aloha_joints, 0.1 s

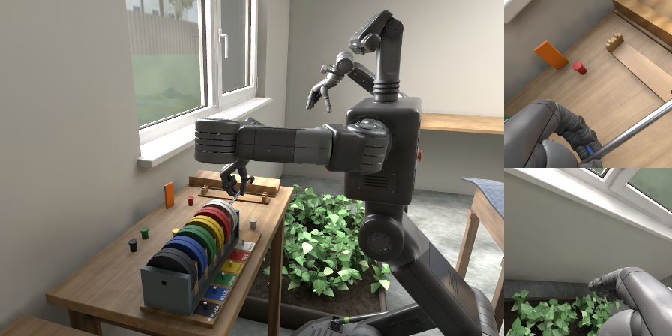R joints 116 97 -73 123 -99 99 -136, 330 -470 305, 0 0 -100, 91 -42 0, 96, tips 15 -12 123, 21 106 124, 4 106 125, -13 107 122, -28 104 102. L joints 100 36 -101 119 66 -81 95, 424 93 93, -22 -5 -97, -96 -14 23, 4, tips 16 -37 124, 24 -56 125, 5 -56 125, -10 -42 57, -21 -39 54. Torso joints 254. Base. Camera -70 986 534, 42 -85 -33, -89 -45 1
[1.742, 0.626, -1.763, 2.082, 1.150, -1.419, 1.664, 0.05, 0.016, -0.037, 0.124, 0.024, -0.056, 0.125, 0.005, -0.056, 0.125, -0.010, -0.042, 0.057, -0.021, -0.039, 0.054, 2.023, 1.700, -1.269, 2.140, -1.734, 1.735, -2.369, 1.00, 0.015, -0.012, 0.123, 0.021, 0.106, 0.124, 0.004, 0.106, 0.125, -0.013, 0.107, 0.122, -0.028, 0.104, 0.102, 0.254, 0.000, 0.000, 0.000]

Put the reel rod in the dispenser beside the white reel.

[1.738, 0.746, -1.774, 2.141, 1.134, -1.399, 1.608, 0.00, 0.017, -0.054, 0.117, 0.022, -0.046, 0.121, 0.006, -0.047, 0.121, -0.010, -0.042, 0.056, -0.020, -0.039, 0.054, 2.017, 1.706, -1.277, 2.143, -1.738, 1.724, -2.369, 1.00, 0.015, -0.012, 0.123, 0.021, 0.106, 0.124, 0.004, 0.106, 0.125, -0.013, 0.107, 0.122, -0.028, 0.104, 0.102, 0.257, 0.000, 0.000, -0.001]
